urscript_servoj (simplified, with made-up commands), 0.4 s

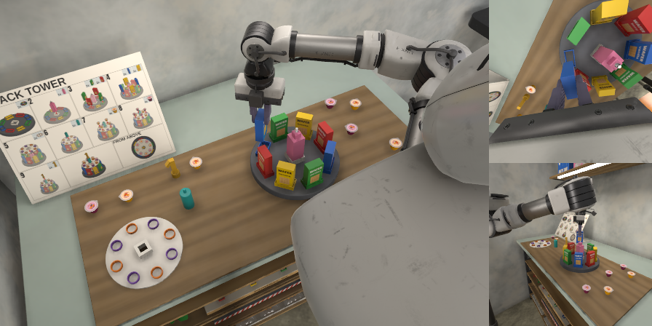R joints 55 106 -84 108 -73 90 94, 704 6 174, -1 0 -100, -64 -77 0, 21. Torso joints 603. Base. Camera 82 297 862, 58 -22 -78, -42 -91 -6
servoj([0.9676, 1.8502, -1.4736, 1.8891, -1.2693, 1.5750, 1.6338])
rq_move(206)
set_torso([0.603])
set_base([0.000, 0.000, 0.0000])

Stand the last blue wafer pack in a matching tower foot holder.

servoj([0.9730, 1.7875, -1.5566, 1.9080, -1.3615, 1.5127, 1.7083])
rq_move(217)
